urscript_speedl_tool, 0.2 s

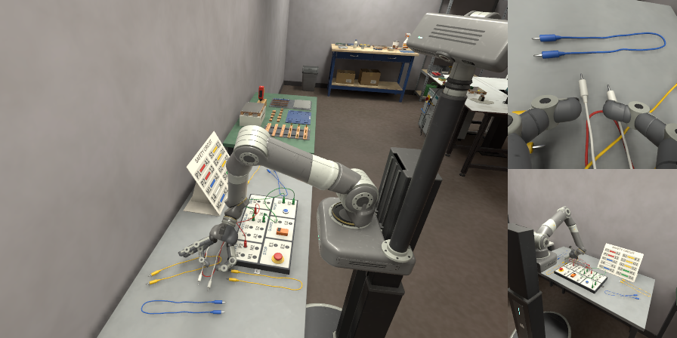R -139 935 812, -32 61 -73, -94 -14 29, 23, tips 0 -24 158, 30 125 157, 0 22 160, -30 125 157. Base. Camera 1844, 1 51 86, 100 -2 0

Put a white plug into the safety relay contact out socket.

speedl(in_tool([-0.001, -0.005, 0.029, 0.00, 0.00, 0.00]), a=5)
rq_move(217)
set_thumb([0.000, 0.000, 0.000])
set_index([0.000, 0.000, 0.000])
set_middle([0.000, 0.000, 0.000])
set_ring([0.000, 0.000, 0.000])
set_base([0.000, 0.000, 0.00])
